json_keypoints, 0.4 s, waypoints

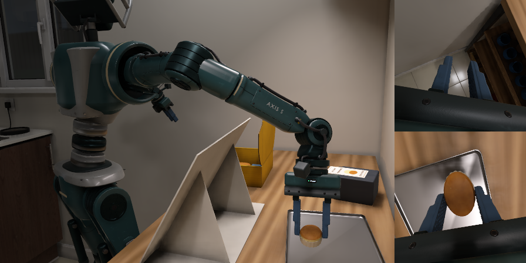R 135 -731 69, -21 -13 -97, -50 87 -1, 45. L 509 221 169, 57 -9 -82, -16 -99 0, 26. Base. Camera -491 -1094 431, 64 74 -20, 75 -66 -4
{"right": {"points": [160.9, -716.0, 185.6, 151.5, -759.6, 69.6, 119.4, -703.4, 69.1]}, "left": {"points": [440.5, 232.4, 267.3, 505.6, 198.7, 169.5, 512.7, 243.7, 169.3]}, "base": [0.0, 0.0, 0.000]}

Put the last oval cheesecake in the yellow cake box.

{"right": {"points": [245.0, -641.8, 272.2, 242.6, -684.9, 156.1, 202.8, -637.3, 155.8]}, "left": {"points": [440.8, 232.4, 267.1, 505.8, 198.7, 169.4, 512.9, 243.7, 169.2]}, "base": [0.1, 0.1, 0.000]}
